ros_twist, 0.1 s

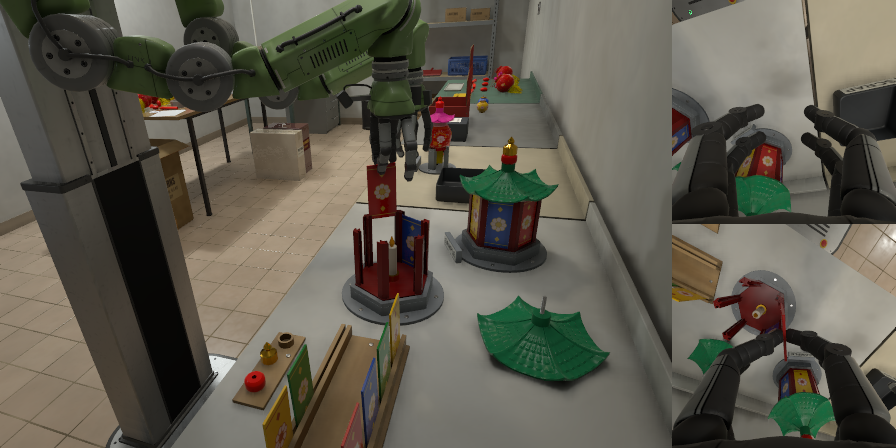R 540 45 231, 0 0 -100, -47 88 0, 0, tips 18 -6 145, 18 8 146, -18 51 146, -18 -51 147. L 534 325 181, 7 -2 -100, 26 97 0, 44, tips 18 30 147, 18 -30 146, -18 -30 147, -18 30 147. Base. Camera 704 -679 473, -32 84 -43, 94 33 -6

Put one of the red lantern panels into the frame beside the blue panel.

right_twist: {linear: {x: 0.000, y: 0.000, z: 0.000}, angular: {x: 0.00, y: 0.00, z: 0.00}}
right_gripper: {position: 0.000}
right_thumb: {thumb_x: 0.000, thumb_y: 0.000, thumb_z: 0.000}
right_index: {index_x: 0.000, index_y: 0.000, index_z: 0.000}
right_middle: {middle_x: 0.000, middle_y: 0.000, middle_z: 0.000}
right_ring: {ring_x: 0.000, ring_y: 0.000, ring_z: 0.000}
left_twist: {linear: {x: 0.000, y: 0.000, z: 0.000}, angular: {x: 0.00, y: 0.00, z: 0.00}}
left_gripper: {position: 0.044}
left_thumb: {thumb_x: 0.000, thumb_y: 0.000, thumb_z: 0.000}
left_index: {index_x: 0.000, index_y: 0.000, index_z: 0.000}
left_middle: {middle_x: 0.000, middle_y: 0.000, middle_z: 0.000}
left_ring: {ring_x: 0.000, ring_y: 0.000, ring_z: 0.000}
cmd_vel: {linear: {x: 0.000, y: 0.000}, angular: {z: 0.00}}
